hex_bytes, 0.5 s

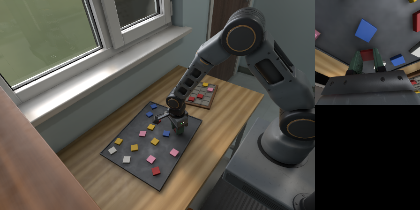R 34 662 556, 0 100 0, -43 0 90, 29. Base. Camera 689, -6 67 74, 100 9 0

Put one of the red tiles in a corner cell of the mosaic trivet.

75E8D15F37FE800908BD7800800800
